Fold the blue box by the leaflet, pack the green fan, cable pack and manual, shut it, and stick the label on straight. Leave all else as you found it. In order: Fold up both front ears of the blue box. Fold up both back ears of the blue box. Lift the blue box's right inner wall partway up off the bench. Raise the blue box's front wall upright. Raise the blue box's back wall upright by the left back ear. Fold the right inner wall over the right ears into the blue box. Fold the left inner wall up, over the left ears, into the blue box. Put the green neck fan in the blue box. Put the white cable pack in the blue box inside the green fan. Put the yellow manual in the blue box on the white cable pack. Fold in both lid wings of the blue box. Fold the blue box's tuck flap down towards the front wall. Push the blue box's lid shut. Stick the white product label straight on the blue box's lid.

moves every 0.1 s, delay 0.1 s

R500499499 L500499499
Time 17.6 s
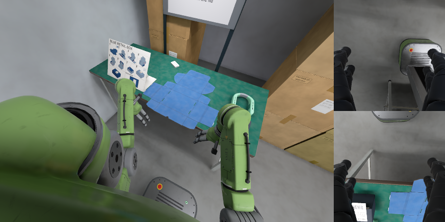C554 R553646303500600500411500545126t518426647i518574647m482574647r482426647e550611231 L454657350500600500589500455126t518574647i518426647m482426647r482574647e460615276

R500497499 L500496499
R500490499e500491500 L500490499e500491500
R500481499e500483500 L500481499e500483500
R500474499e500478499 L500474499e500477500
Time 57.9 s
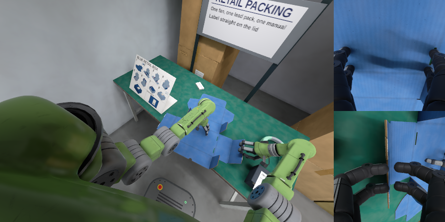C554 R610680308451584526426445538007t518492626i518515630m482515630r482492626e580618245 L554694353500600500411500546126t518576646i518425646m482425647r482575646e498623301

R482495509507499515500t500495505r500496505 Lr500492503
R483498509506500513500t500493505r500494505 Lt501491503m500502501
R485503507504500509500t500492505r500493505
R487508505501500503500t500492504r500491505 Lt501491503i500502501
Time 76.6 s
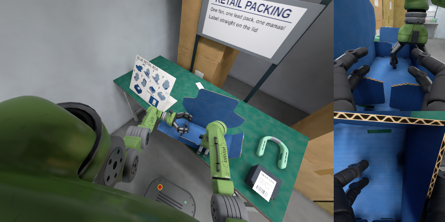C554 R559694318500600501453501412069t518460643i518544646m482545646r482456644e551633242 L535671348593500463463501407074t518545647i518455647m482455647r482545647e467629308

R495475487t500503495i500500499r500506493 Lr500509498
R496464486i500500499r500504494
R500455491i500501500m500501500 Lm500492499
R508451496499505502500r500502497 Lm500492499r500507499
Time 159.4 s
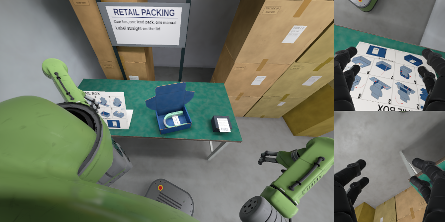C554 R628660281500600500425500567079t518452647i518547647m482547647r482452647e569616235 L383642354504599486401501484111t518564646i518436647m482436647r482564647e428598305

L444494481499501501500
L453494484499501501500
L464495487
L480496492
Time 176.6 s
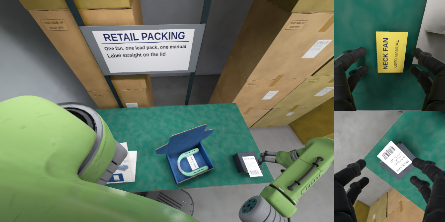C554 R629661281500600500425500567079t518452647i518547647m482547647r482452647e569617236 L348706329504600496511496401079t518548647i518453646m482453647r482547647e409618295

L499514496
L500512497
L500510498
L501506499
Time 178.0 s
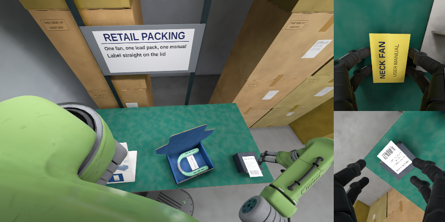C554 R629661281500600500425500567079t518452647i518547647m482547647r482452647e570617236 L348713328504600496511496401062t518539647i518461646m482461647r482539647e406617296

Lt500496500i500503500
Li500503500
Li500504500m500503500r500497500
hold
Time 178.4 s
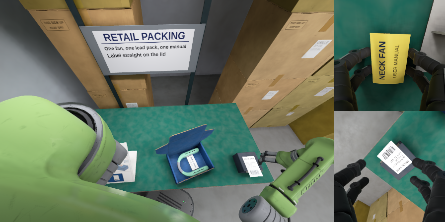C554 R629661281500600500425500567079t518452647i518547647m482547647r482452647e570617236 L348713328504600496511496401059t518538647i518463647m482463647r482537647e406617296

hold
Lt500498499
hold
hold
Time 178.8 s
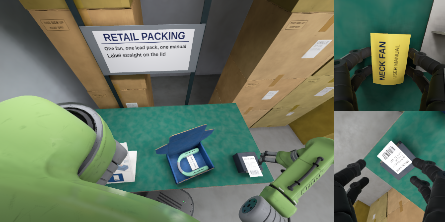C554 R629661281500600500425500567079t518452647i518547647m482547647r482452647e570617236 L348713328504600496511496401058t518537647i518463647m482463647r482536647e406617296

hold
Lm500502499
hold
hold
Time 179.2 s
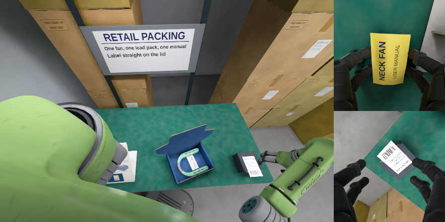C554 R629661281500600500425500567079t518452647i518547647m482547647r482452647e570617236 L348713328504600496511496401058t518537646i518463647m482464647r482536647e406617296

L500490499
L500479499
L501471503
L501466507
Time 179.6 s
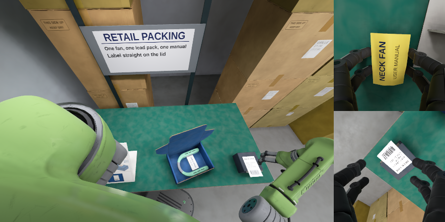C554 R629661281500600500425500567079t518452647i518547647m482547647r482452647e570617236 L348709328503600496511496401058t518537646i518464647m482464646r482536647e408618295

L502457515500501500500
L506452522500503500500
L516454528500507499500
L527459531500512499500
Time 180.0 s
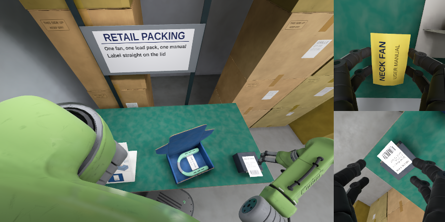C554 R629661281500600500425500567079t518452647i518547647m482547647r482452647e570617236 L349691336502600497508496400058t518537646i518464647m482464646r482536647e411616296

L537466533500516499500
L543472533501518499500
L545476533501519499500
L545478532501519499500
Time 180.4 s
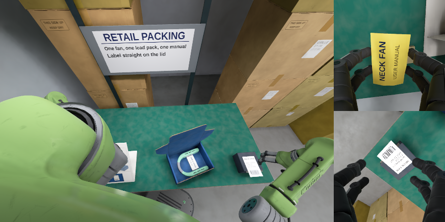C554 R629661281500600500425500567079t518452647i518547647m482547647r482452647e569617236 L364677349502600497486497401058t518537646i518464647m482464646r482536647e420614300

L546479532500520499500
L548479531500520499500e521498511
L549479530501520499500e521499510
L550480527501519499500
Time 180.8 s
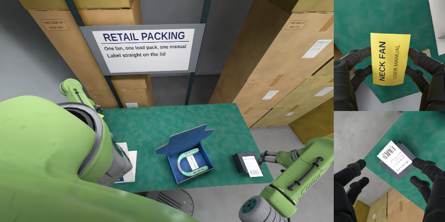C554 R629661281500600500425500567079t518452647i518547647m482547647r482452647e569617236 L383668362501600497459497409058t518537646i518464647m482464646r482536647e429613303

L552480524501519499500
L553480521500519499500
L554481519500519499500
L555482517501518500500
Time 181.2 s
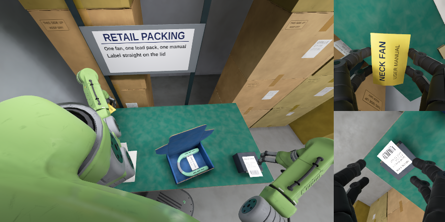C554 R628661281500600500425500567079t518452647i518547647m482547647r482452647e569617235 L404660372500600497436498423058t518537646i518464647m482464646r482536647e438612306

L556483514501518500500
L556484512500517499500
L557485510500517499500
L558485508501517499500
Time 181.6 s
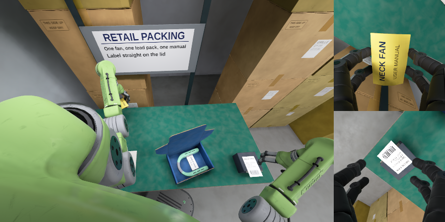C554 R628661281500600500425500567079t518452647i518547647m482547647r482452647e569617235 L428654379499600498419498442058t518537646i518464647m482464646r482536647e447609307

L558486505501517499500
L558486504500516499500
L557486503500515499500
L558486503500516499500
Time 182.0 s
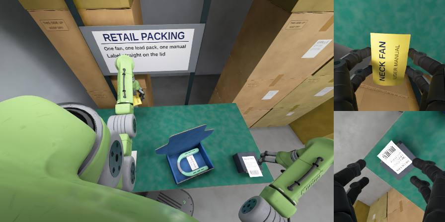C554 R628661281500600500425500567079t518452647i518547647m482547647r482452647e569617235 L452648381499600499407499463058t518537646i518464647m482464646r482536647e456606307

L559487502500516499500
Re501501501 L558487502501516499500e522485504
L558487502501516499500
L556487502501515500500
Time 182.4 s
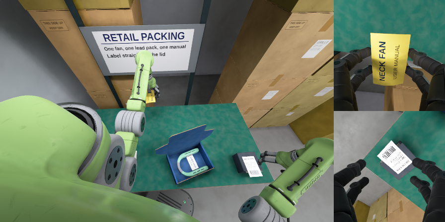C554 R628662281500600500425500567079t518452647i518547647m482547647r482452647e569618235 L473644382499600500402499482058t518537646i518464647m482464646r482536647e465602308

L548490501500513500500
L537491501500510499500
L521494500500506499500
hold
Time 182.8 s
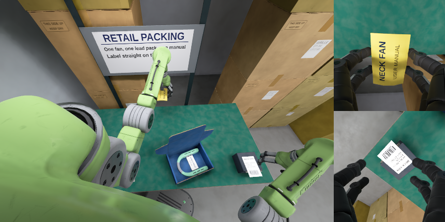C554 R628662280500600500425500567079t518452647i518547647m482547647r482452647e568618235 L494640383499600500400499502058t518537646i518464647m482464646r482536647e473597311

hold
hold
hold
hold
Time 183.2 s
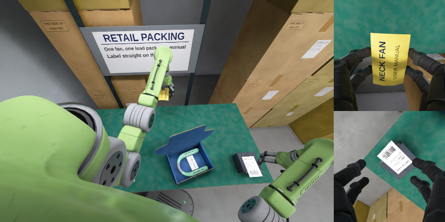C554 R628662280500600500425500567079t518452647i518547647m482547647r482452647e569618235 L495639383499600500400499503058t518537646i518464647m482464646r482536647e474597312

L499500499
hold
hold
L498499499
hold
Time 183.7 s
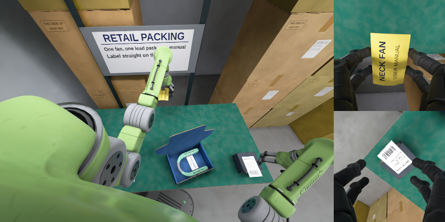C554 R628662280500600500425500567079t518452647i518547647m482547647r482452647e569618235 L495639383500600500400500503058t518537646i518464647m482464646r482536647e474597312

hold
B499498502
B496493509
B491485520
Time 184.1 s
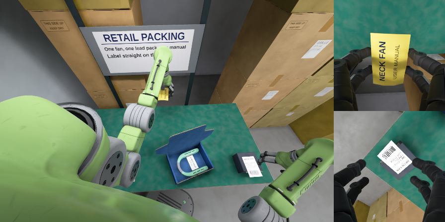C554 R628662280500600500425500567079t518452647i518547647m482547647r482452647e569618235 L495639383500600500400500503058t518537646i518464647m482464646r482536647e474597311

L501498497 B485476531
L502497495501500500500 B481467541
B477460549
B474453557
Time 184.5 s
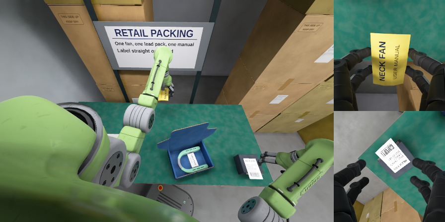C555 R629662279500600499425500567079t518452647i518547647m482547647r482452647e568618234 L495640382500600500400500503058t518537646i518464647m482464646r482536647e475597312

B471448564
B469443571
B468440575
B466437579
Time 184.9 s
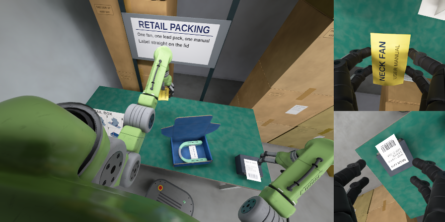C554 R629662280500600500425500567079t518452647i518547647m482547647r482452647e568618236 L495639383500600500400500503058t518537646i518464647m482464646r482536647e475597315

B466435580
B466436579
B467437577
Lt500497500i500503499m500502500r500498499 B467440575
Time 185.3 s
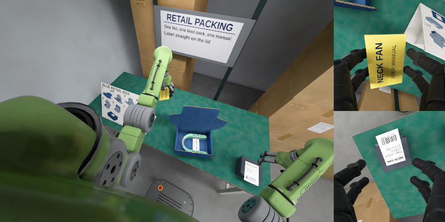C554 R629662281500600500425500567079t518452647i518547647m482547647r482452647e568618237 L495639384500600501400500503055t518536646i518465647m482465646r482535647e475597316

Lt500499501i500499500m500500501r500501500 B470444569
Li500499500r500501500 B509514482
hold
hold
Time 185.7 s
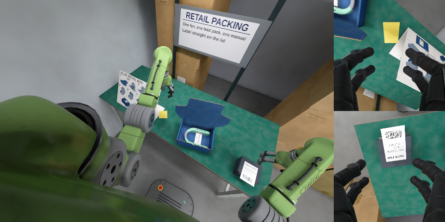C554 R627662283499600501425499567079t518452647i518547647m482547647r482452647e566619241 L494638385499600501400499503053t518535647i518466646m482465647r482535646e472598317

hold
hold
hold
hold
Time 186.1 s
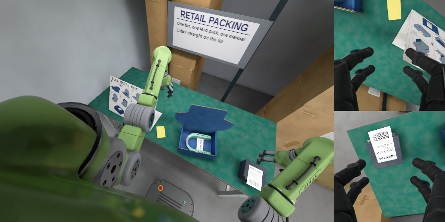C556 R631660277502600498425503566080t518452647i518548647m482547647r482452647e576618227 L498643381501600498400502503054t518535647i518465646m482465647r482535647e481597304

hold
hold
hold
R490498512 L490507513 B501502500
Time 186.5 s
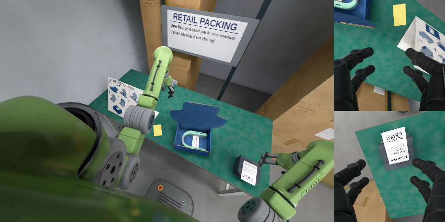C554 R627662282499600501425498567080t518452647i518548647m482547647r482452647e564619240 L493637384499600502400499503054t518535647i518465646m482465647r482535647e470598316

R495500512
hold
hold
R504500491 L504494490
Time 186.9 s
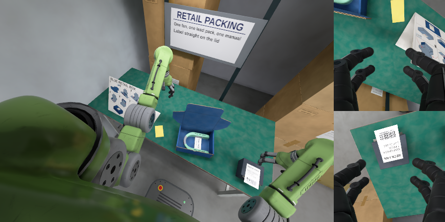C555 R629662279500600499425501567080t518452647i518548647m482547647r482452647e570618232 L496640382500600499400500503054t518535647i518465646m482465647r482535647e476597308

B499497501
B494489511
B486476527
B480463543
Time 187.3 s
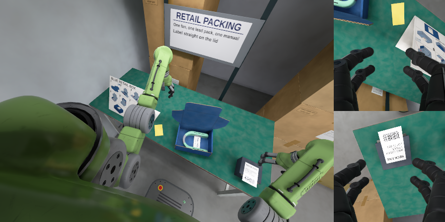C554 R629662280500600500425500567080t518452647i518548647m482547647r482452647e568619235 L495639383500600500400500503054t518535647i518465646m482465647r482535647e475597312

B476455552
B474451556
B474453552
B479461543
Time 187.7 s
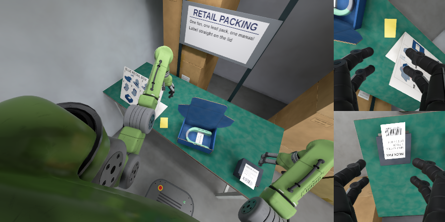C555 R629662279500600500425500567080t518452647i518548647m482547647r482452647e569619234 L496639382500600500400500503054t518535647i518465646m482465647r482535647e475597309

B486475528
B495490512
hold
hold
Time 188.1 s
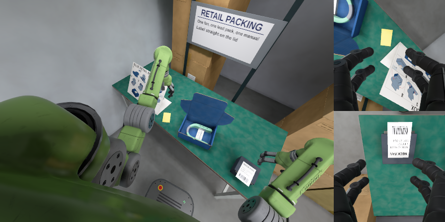C554 R628662282499600500425499567080t518452647i518548647m482547647r482452647e567619239 L494638385499600501400499503054t518535647i518465646m482465647r482535647e472597316

hold
hold
hold
hold
